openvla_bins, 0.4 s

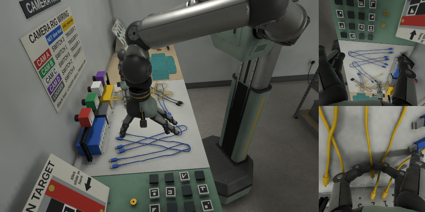R -230 -52 1356, 1 87 49, 28 46 -84, 0, tips 0 -10 129, 23 93 137, 0 8 131, -23 93 137. L -48 87 632, 5 78 62, -100 7 -2, 126, tips 0 76 145, 23 -102 129, 0 -74 147, -23 -102 129. Base. Camera 791, -5 -78 -62

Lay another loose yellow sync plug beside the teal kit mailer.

128 126 129 129 143 139 0 128 128 128 128 125 129 128 128 128 128 126 129 128 128 128 128 128 128 255 128 128 128 128 128 128 128 128 128 128 128 128 128 128 128
